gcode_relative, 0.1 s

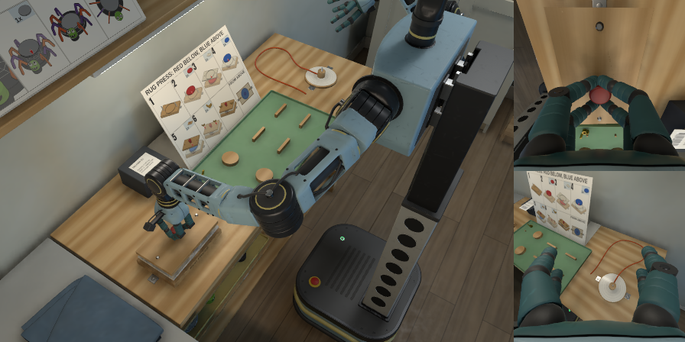R 417 -349 299, 69 46 -56, 52 -85 -5, 112, tips 19 -66 131, 19 66 131, -19 66 131, -19 -66 131. L 413 518 93, -1 0 -100, 100 -1 -1, 0, tips 20 4 129, 19 -7 131, -19 -7 129, -19 9 131. Base. Camera -142 972 1141, 36 -54 -76, -83 -55 0

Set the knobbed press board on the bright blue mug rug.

T2 G91 G1 X0.0 Y0.4 Z-0.7
